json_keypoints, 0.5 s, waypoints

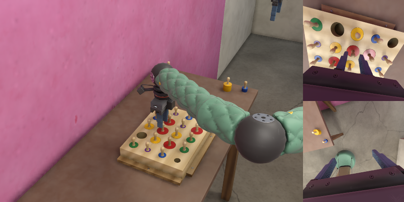R 635 -274 317, 0 0 -100, 14 -99 0, 110. L 764 489 97, 0 0 -100, 14 -99 0, 34. Camera 157 1380 942, 49 -66 -57, -81 -59 -1
{"right": {"points": [635.4, -274.4, 437.3, 626.2, -209.9, 317.4, 644.0, -338.7, 317.2]}, "left": {"points": [763.9, 489.1, 217.0, 767.1, 462.6, 97.0, 759.9, 515.8, 97.1]}}

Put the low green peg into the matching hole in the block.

{"right": {"points": [635.5, -274.1, 437.2, 626.5, -209.9, 317.0, 644.0, -338.8, 317.3]}, "left": {"points": [816.3, 416.3, 249.8, 819.6, 390.2, 129.7, 812.3, 443.4, 130.0]}}
